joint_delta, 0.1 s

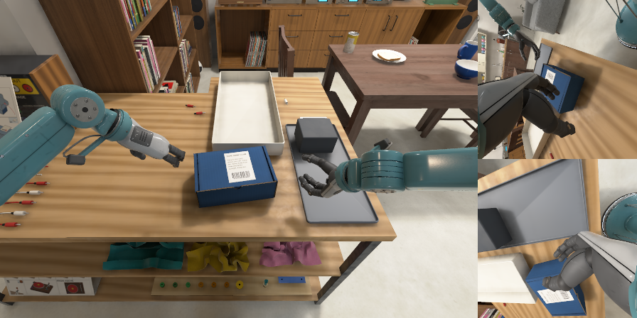R joints 97 48 -123 107 -137 30 57, 556 -179 129, 81 52 -26, -22 -13 -97, 49, tips 15 15 124, 21 79 125, 4 79 125. L joints 56 40 -45 94 74 -74 -68, 551 201 170, 44 12 -89, 8 98 17, 70, tips 15 -4 125, 21 -89 125, 4 -89 126. Torso joints 339. Base. Head 0 46. Camera 138 0 596, 70 0 -72, 0 -100 0

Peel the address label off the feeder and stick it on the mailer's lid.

done
